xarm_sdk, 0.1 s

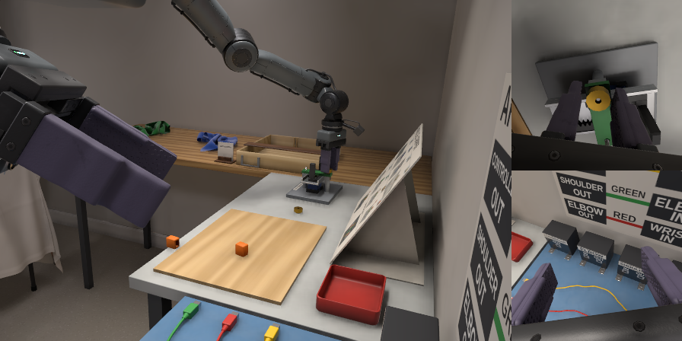R 374 -435 1178, 79 27 -55, 38 -92 9, 94. L 456 589 915, 1 0 -100, -53 -85 0, 34. Base. Camera 506 -677 1263, -22 94 -28, 97 23 3
right.set_servo_cartesian([374.2, -434.7, 1177.7, 171.1, -56.2, 29.6])
right.set_gripper_position(850)
left.set_servo_cartesian([455.7, 588.7, 914.8, -179.8, -0.2, -31.9])
left.set_gripper_position(309)
base.move(0.0, 0.0, 0.0)

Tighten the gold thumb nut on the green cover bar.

right.set_servo_cartesian([373.8, -434.8, 1177.6, 171.0, -56.2, 29.6])
left.set_servo_cartesian([454.3, 588.9, 913.8, -179.8, -0.2, -12.4])
base.move(0.0, 0.1, 0.0)
